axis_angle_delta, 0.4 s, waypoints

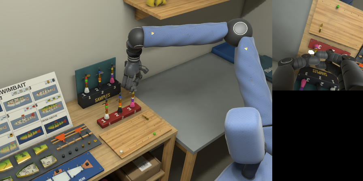R 799 -63 1037, 1 0 -100, -35 94 -1, 0, tips 0 -5 149, 15 4 153, -15 4 153. Base. Camera -211 671 1937, 65 -49 -59, -57 -82 5

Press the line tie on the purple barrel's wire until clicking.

position: 0.1 0.0 -1.6; rotation: 0.42 0.90 0.06 0.6; gripper: 0.0; thumb: 0.0 0.3 0.0; index: 0.0 -0.2 0.1; middle: 0.0 -0.2 0.1
base: 0.0 0.0 0.0
